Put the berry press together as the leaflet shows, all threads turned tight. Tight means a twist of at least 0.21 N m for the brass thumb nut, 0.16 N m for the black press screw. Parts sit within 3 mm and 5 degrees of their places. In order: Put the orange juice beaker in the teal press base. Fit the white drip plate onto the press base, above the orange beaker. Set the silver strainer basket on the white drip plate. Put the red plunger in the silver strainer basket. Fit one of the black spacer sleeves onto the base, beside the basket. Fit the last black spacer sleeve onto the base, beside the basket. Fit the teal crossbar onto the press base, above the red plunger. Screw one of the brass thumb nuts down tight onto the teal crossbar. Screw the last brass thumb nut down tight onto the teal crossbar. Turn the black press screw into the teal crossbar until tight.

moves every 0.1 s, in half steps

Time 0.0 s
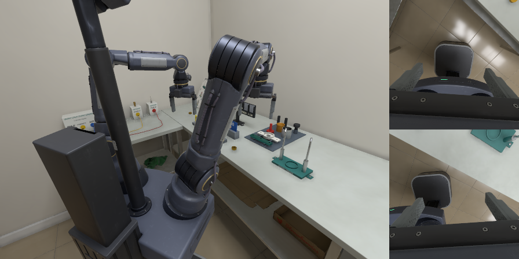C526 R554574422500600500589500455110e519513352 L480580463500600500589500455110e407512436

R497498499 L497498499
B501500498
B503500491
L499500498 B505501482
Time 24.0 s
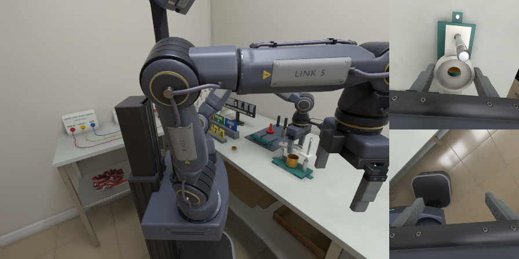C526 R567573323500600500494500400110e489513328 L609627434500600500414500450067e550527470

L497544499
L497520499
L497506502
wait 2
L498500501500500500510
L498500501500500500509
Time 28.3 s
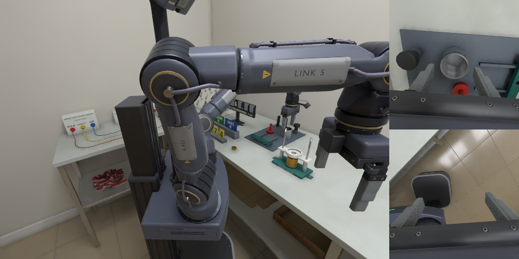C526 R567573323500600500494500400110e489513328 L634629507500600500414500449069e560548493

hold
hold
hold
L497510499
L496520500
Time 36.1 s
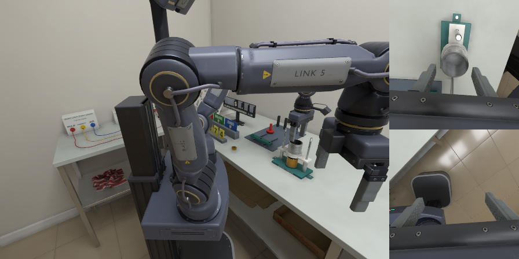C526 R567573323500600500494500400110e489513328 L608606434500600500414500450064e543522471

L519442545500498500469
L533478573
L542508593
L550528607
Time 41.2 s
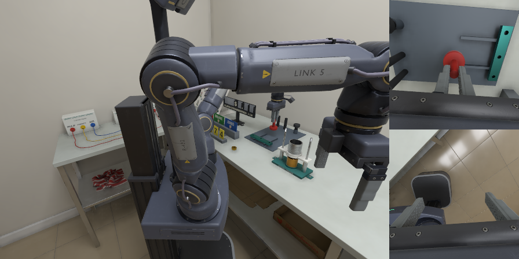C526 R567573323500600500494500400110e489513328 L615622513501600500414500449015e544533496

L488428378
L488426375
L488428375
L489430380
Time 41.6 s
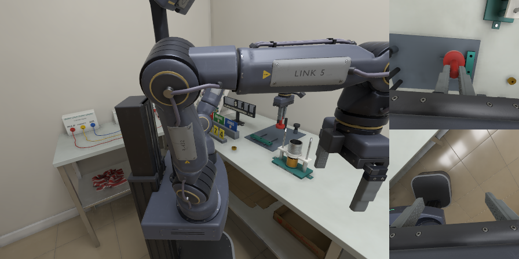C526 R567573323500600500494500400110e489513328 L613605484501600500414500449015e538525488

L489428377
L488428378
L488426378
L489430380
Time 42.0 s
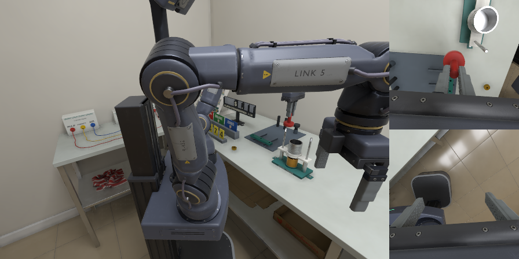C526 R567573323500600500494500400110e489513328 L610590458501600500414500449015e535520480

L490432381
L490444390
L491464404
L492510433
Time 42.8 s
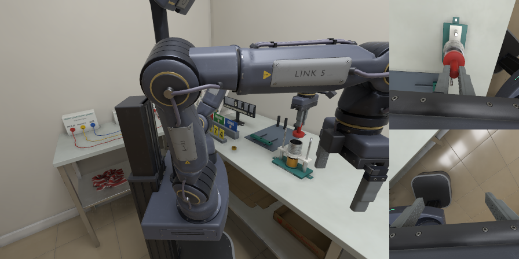C526 R567573323500600500494500400110e489513328 L608593433500600500414500449015e541521472

hold
L498500501
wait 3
L499498503
hold
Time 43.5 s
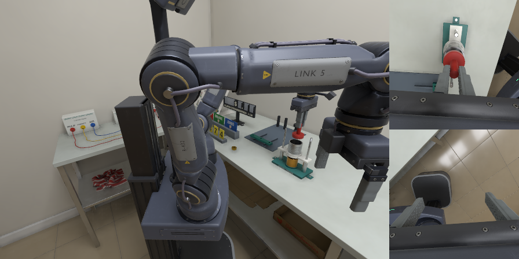C526 R567573323500600500494500400110e489513328 L608593433500600500414500449015e541521472

hold
hold
L496516505
L496530505
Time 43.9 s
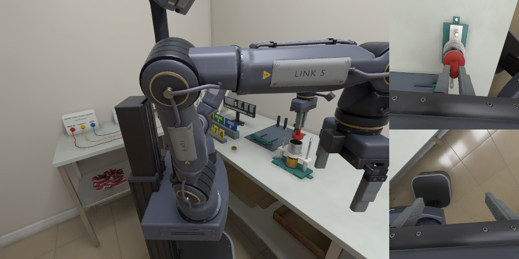C526 R567573323500600500494500400110e489513328 L608596434500600500414500449015e541521472

L496532505
L497524502
L497520499
L497516499
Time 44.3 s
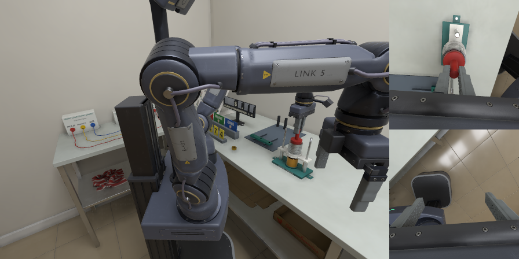C526 R567573323500600500494500400110e489513328 L608601434500600500414500449015e542522472

L498508501
hold
hold
L498512501
L498528501
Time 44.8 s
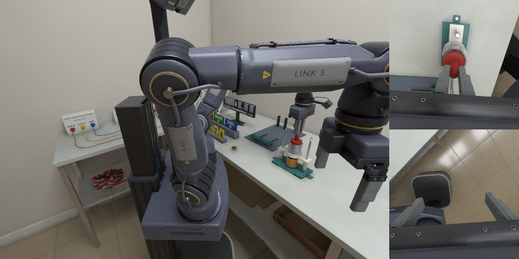C526 R567573323500600500494500400110e489513328 L608602434500600500414500449015e543523472

L498546501
L498552501
L497544502
L498530501
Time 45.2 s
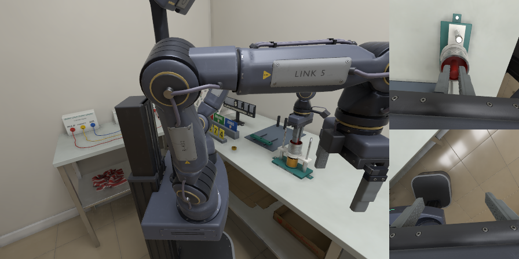C526 R567574323500600500494500400110e489513328 L608613434500600500414500449015e546524472

L497512499
hold
hold
L498500501
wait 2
L498500501500502500510
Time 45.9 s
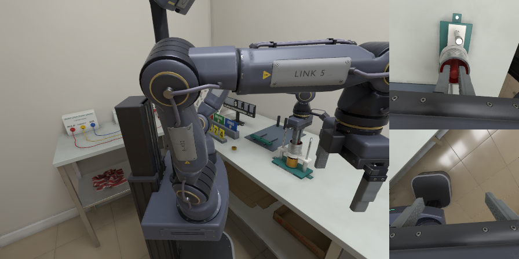C526 R567573323500600500494500400110e489513328 L608615434500600500414500449015e546525471

L498500501500502500506
L498500501500500500500
hold
hold
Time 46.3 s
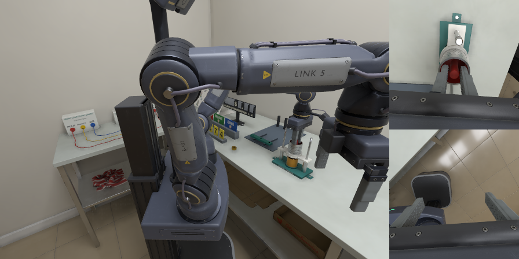C526 R567573323500600500494500400110e489513328 L608615434500600500414500449021e547525472

hold
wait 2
L498476501
L498450504
L499426510500498500500
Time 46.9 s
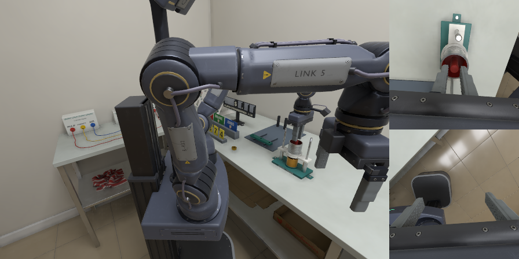C526 R567573323500600500494500400110e489513328 L608610434500600500414500449021e545524472

L505420525499494498500
L513444559496486498500
L522482594496480498513
L529510619495474496500
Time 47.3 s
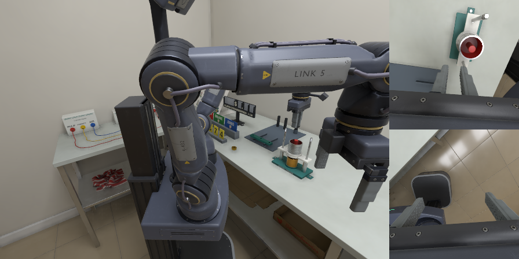C526 R567573323500600500494500400110e489513328 L612599448502600498420500440021e540522476

L531522625493472495500
L530528633494470494500
L531526634494470494500
L533526633496470493500
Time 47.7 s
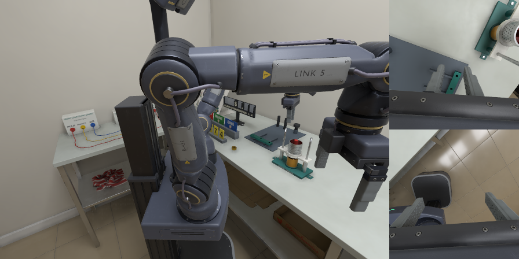C526 R567573323500600500494500400110e489513328 L618604473506600494433500426034e539524484

L534526631496470493500
L531526630496470493500
L531526634495470491500
L533526629495472491500
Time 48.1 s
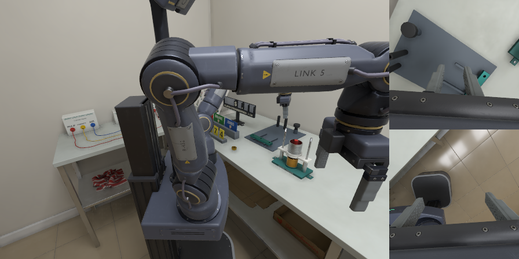C526 R567573323500600500494500400110e489513328 L626611504513599492453499412034e543530492

L532526632498470492500
L532526632498470492500
L532526632498472492500
L533526629499472491500
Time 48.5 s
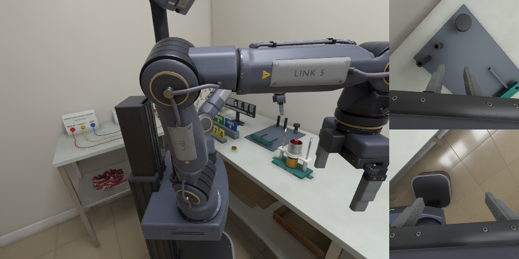C526 R567573323500600500494500400110e489513328 L633617532520598494472499404034e551543501

L532528620499472491500
L524530581500482493500
L515530542501490497500
L508516514
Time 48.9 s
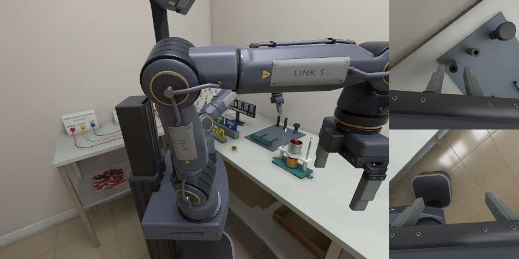C526 R567573324500600500494500400110e489513328 L638623547523597496484500401034e558560507

hold
hold
hold
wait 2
L498498497
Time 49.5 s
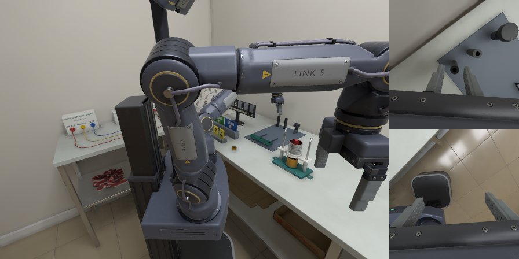C526 R567573323500600500494500400110e489513328 L638623547524597496484500401034e558561507

hold
L498496497
hold
hold
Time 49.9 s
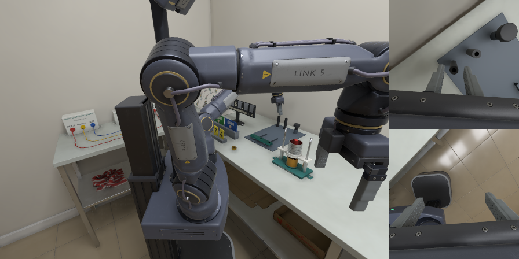C526 R567573323500600500494500400110e489513328 L638623547524597496484500401034e558561507

L496512498
L496524498
L497534499
L497540499
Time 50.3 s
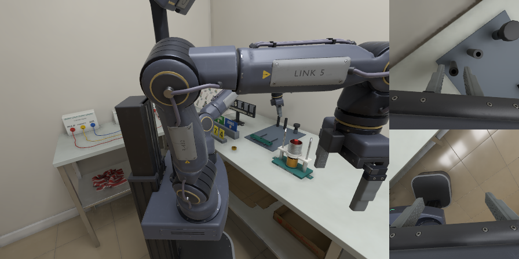C526 R567573323500600500494500400110e489513328 L638628547524597496484500401034e558561508

L497540499
L499532498
L499518498
hold
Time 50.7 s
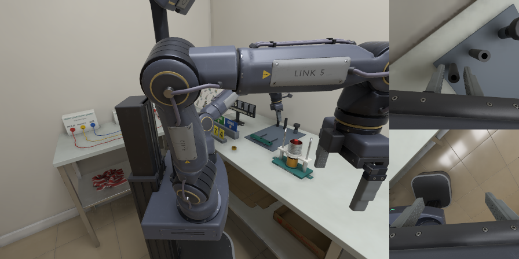C526 R567573323500600500494500400110e489513328 L638635547523597496484500401034e559563508

hold
L497496499499500498479
hold
hold
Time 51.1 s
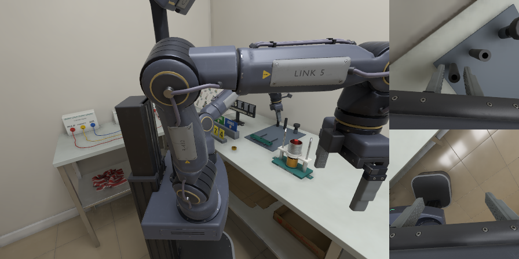C526 R567573323500600500494500400110e489513328 L638635547524597496484500401034e558563509

hold
hold
hold
hold
L499498498500500500494
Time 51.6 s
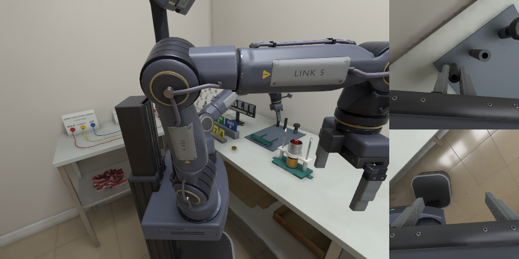C526 R567573323500600500494500400110e489513328 L638635547524597496484500401017e559563509

hold
hold
L497474499
L496450498
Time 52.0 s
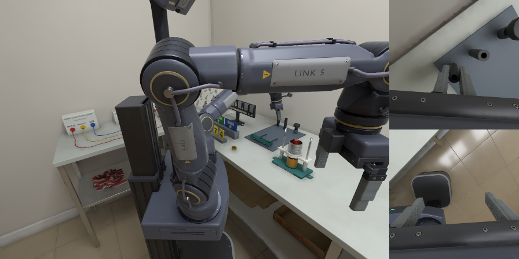C526 R567573324500600500494500400110e489513328 L638632547524597496484500401017e559563508

L493418488
L487406473
L482414432500504500500
L478440393501506502500
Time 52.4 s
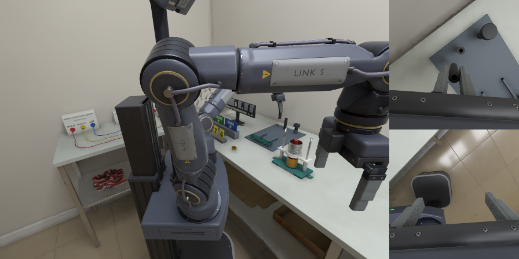C526 R567573324500600500494500400110e489513328 L636615537524597495482500402017e554551504

L476454371501506502500
L476456366500504500500
L475456364500506500500
L475456369498506501500
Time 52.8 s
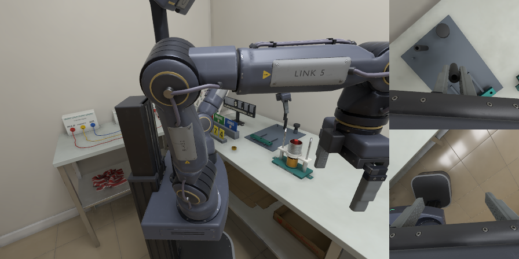C526 R567573323500600500494500400110e489513328 L631607510524597495479501402017e545532494

L476456366498506501500
L476456366500506500500
L476456366500506500500
L476456366498506501500
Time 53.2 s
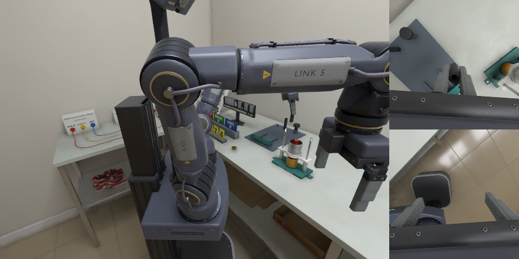C526 R567573323500600500494500400110e489513328 L627597481524597494475500403017e537523485

L477458368498506501500
L478458370
L478456365500506500500
L477456368500506500500
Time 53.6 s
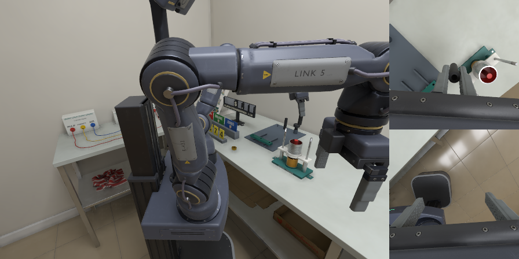C526 R567573323500600500494500400110e489513328 L622589454523597493471500404017e534519478

L477456368500506500500
L477456368500506500500
L478464377
L480472389498504501500
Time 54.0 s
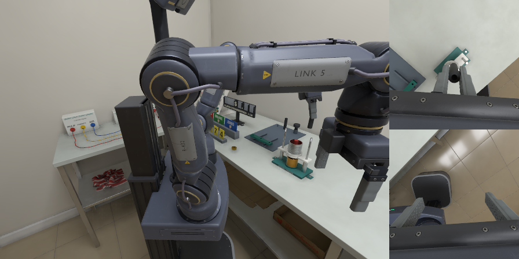C526 R567574323500600500494500400110e489513328 L618581427523597493468501405017e535518469

L486498432
L493518472
L497520495
hold
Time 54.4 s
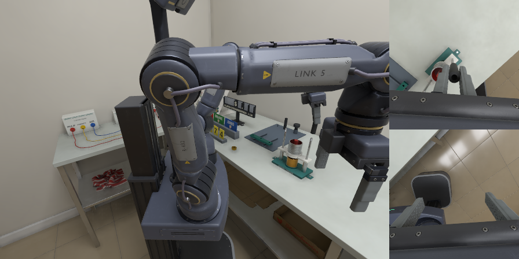C526 R567573323500600500494500400110e489513328 L617583420523597492467500406017e537518465

hold
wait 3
L498500504
L497500506
hold
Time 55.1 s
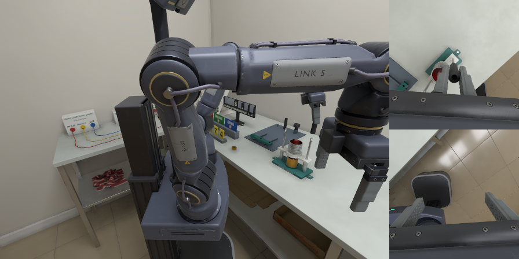C526 R567574323500600500494500400110e489513328 L617583420523597492467500406017e537518466

hold
hold
L498508501
L498518501
L498524501
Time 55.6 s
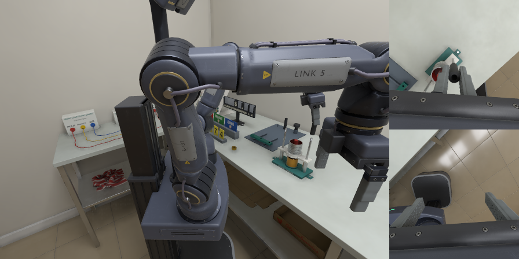C526 R567573323500600500494500400110e489513328 L617584421523597492467500406017e537518466

L498522501
L498520501
L498518501
L498510501
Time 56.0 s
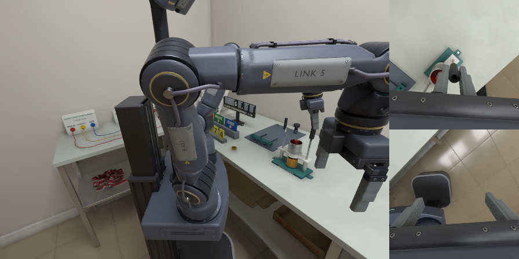C526 R567573323500600500494500400110e489513328 L617590421523597492467500406017e538519466

hold
L498498501
hold
L498502501
L498518501
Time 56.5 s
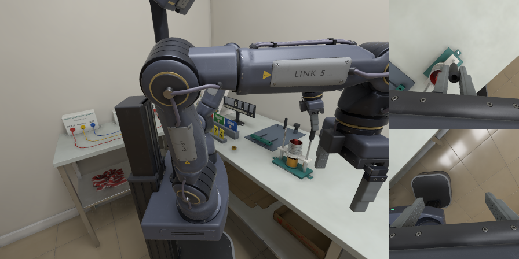C526 R567573323500600500494500400110e489513328 L617591421523597492467500406017e538519466

L498540501
L498560501e518510503
L498572501
L497576502
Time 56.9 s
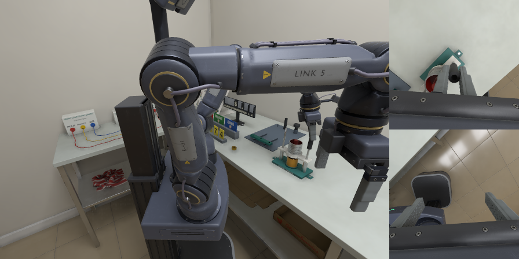C526 R567573323500600500494500400110e489513328 L617604421523597492467500406017e541520466

L497576502
L498560501
L498540501
L498518501
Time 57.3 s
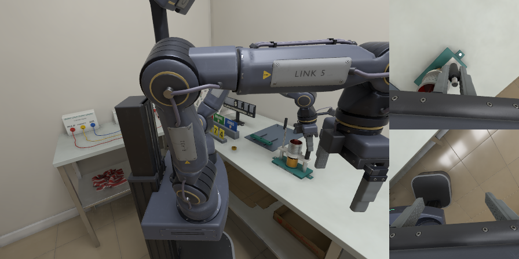C526 R567574323500600500494500400110e489513328 L617616421523597492467500406017e545523464

hold
L498500501
hold
L498500501500502500510
L498500501500502500509
hold
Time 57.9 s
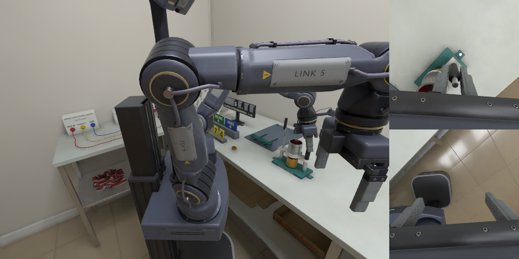C526 R567574323500600500494500400110e489513328 L617616421523597492466500406020e546523464

hold
hold
hold
hold
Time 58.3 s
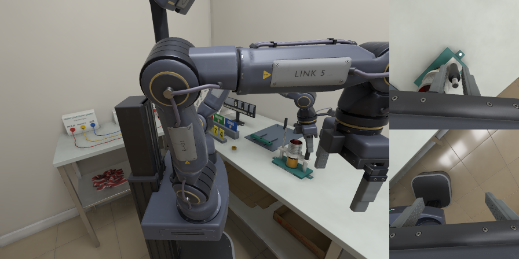C526 R567573323500600500494500400110e489513328 L617616421522597492466500406026e546523464

hold
L498478501
L498452501
L498420504499498498500
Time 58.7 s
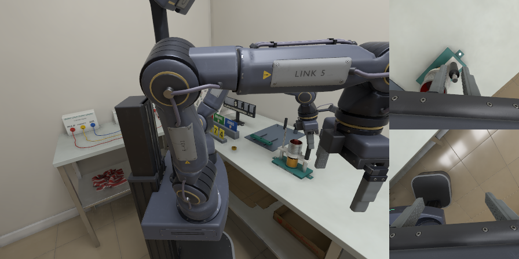C526 R567574323500600500494500400110e489513328 L617610421523597492466500406026e544522465

L499402510
L504416530
L512442553500498500508
L519480586501496502500
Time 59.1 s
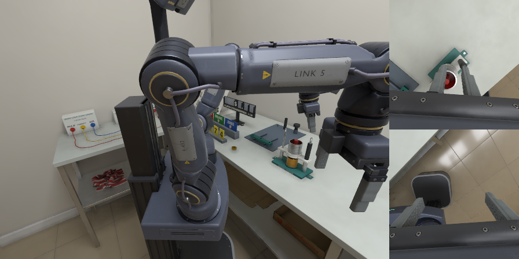C526 R567574323500600500494500400110e489513328 L619594428523597492468500405027e538519469

L525508608500496500500
L528524625500494500500
L529528626500494500500
L529530626500494500500
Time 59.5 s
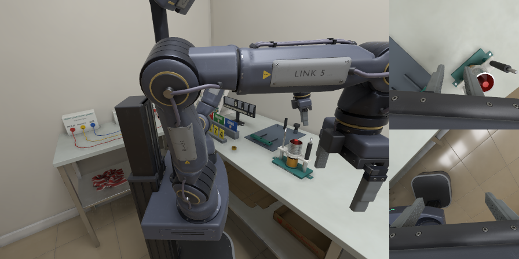C526 R567573323500600500494500400110e489513328 L624598451523597493471500404034e538521477

L529530626502494499500
L529530626502494499500
L527530627500494500500
L528532629500494500500
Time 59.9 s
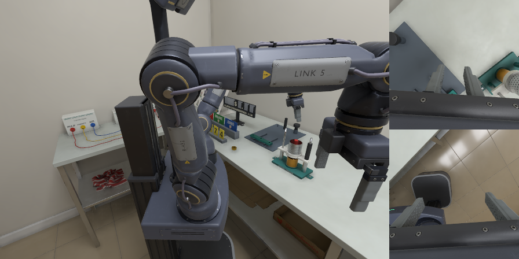C526 R567573323500600500494500400110e489513328 L631605477523597494475500403034e542526484

L528530629500494500500
L530530624502494499500
L530530628502494499500
L529530626499494498500
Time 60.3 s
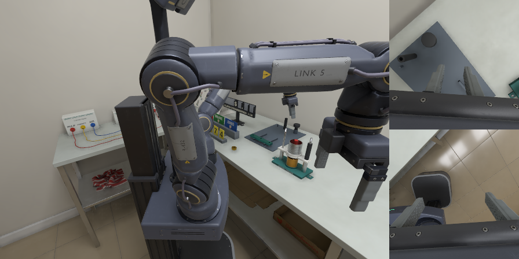C526 R567573323500600500494500400110e489513328 L638613507523597495480500402034e549535492

L528530629499494498500
L528532625502494499500
L527532611
L519532577502496499500
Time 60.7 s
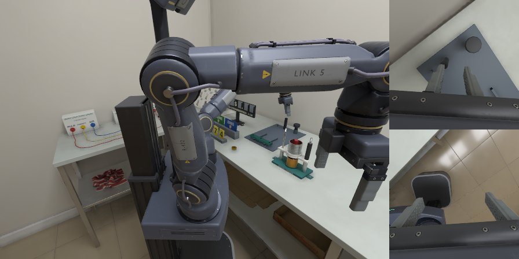C526 R567573323500600500494500400110e489513328 L644620532523597496483500401034e558552501

L512530541
L505516513
hold
hold
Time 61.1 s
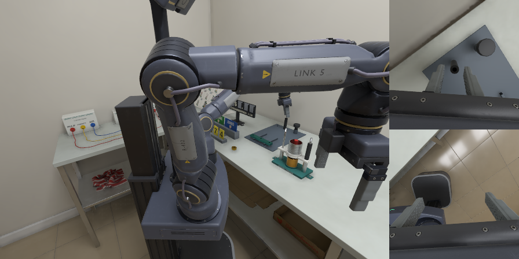C526 R567573323500600500494500400110e489513328 L645623536524597496484500401034e561559503

hold
hold
L498498497
L500496496
hold
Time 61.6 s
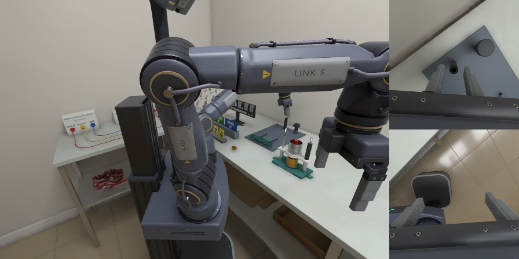C526 R567573323500600500494500400110e489513328 L645623535524597496484500401034e561559502

hold
hold
L496512498
L496526498
L497536499
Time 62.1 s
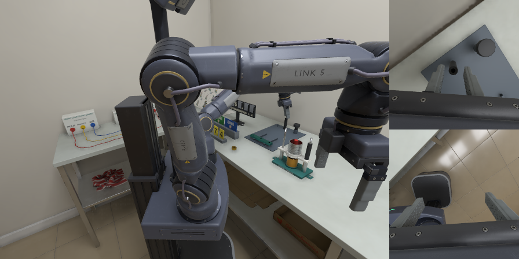C526 R567573323500600500494500400110e489513328 L645626535524597496484500401034e561559503

L497540499
L497538499
L499532498
L499516498
